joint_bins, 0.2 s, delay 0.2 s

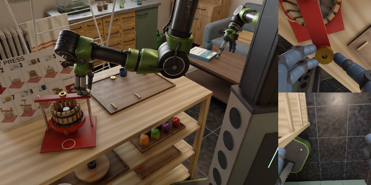R joints 7 27 56 33 -106 53, 594 -224 144, 5 2 -100, 52 -85 0, 126, tips 0 -75 146, 12 74 147, -12 74 147. L joints 80 1 104 42 -109 90, 213 570 210, 0 0 -100, 93 -38 0, 24, tips 0 22 145, 12 -22 147, -12 -16 145. Torso joints 816. Base. Camera -570 470 718, 82 -12 -56, -15 -99 0

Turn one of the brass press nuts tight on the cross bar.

128 128 128 128 128 128 255 128 128 128 128 128 128 128 128 128 115 119 147 131 139 126 80 128 129 128 128 128 128 128 125 129 128 128 128 128
